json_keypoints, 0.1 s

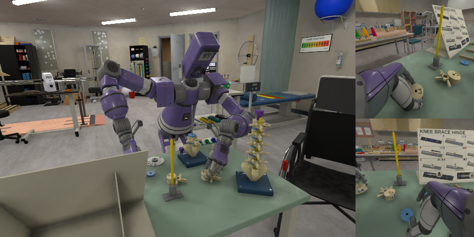R 437 -384 39, 21 49 -85, 92 -39 0, 27, tips 17 18 106, 16 77 107, 6 44 74, -10 40 66. L 572 -154 30, -20 -44 -87, -91 41 0, 25, tips 15 -19 124, 15 -75 126, 6 -44 66, -10 -42 59. Base. Camera 1179 -527 473, -89 36 -28, 38 92 -2
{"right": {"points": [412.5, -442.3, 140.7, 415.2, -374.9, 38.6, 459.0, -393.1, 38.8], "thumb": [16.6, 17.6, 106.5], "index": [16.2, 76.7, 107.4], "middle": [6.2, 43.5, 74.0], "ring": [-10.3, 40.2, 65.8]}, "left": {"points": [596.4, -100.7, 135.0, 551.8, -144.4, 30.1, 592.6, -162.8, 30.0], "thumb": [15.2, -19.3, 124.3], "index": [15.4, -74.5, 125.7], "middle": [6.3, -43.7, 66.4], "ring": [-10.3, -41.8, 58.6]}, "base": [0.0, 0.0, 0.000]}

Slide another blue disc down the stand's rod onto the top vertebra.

{"right": {"points": [412.4, -442.3, 140.8, 415.2, -374.9, 38.8, 458.9, -393.2, 38.9], "thumb": [17.0, 17.9, 106.5], "index": [15.8, 76.4, 107.4], "middle": [6.2, 43.6, 73.8], "ring": [-10.3, 40.3, 65.5]}, "left": {"points": [597.0, -101.2, 167.0, 557.1, -146.2, 62.1, 584.0, -159.8, 62.0], "thumb": [16.1, -28.4, 123.1], "index": [16.2, -65.3, 124.4], "middle": [6.3, -43.7, 63.4], "ring": [-10.3, -42.8, 55.6]}}
